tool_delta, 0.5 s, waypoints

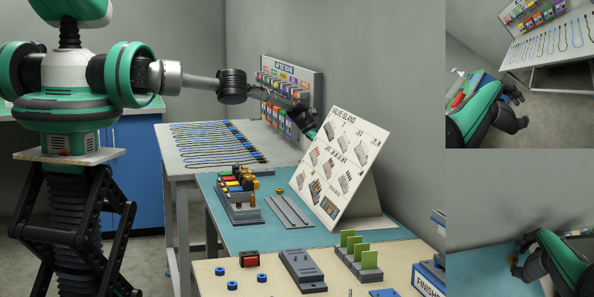R 348 546 1858, 0 100 0, 83 0 -56, 32, tips 15 23 124, 24 70 126, 7 70 125, -10 40 66, -21 39 60. L -608 328 2135, 0 100 1, -65 1 -76, 30, tips 15 -25 124, 24 -69 125, 6 -70 125, -10 -41 66, -21 -39 59. Base. Camera 582, -1 25 97, 100 2 0

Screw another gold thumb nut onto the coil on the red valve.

R500501520500500500499t500501499i500499499m500500501r500499500l500501500 L500500500500500500501t500500500m500500499r500500500l500500500 B500500501
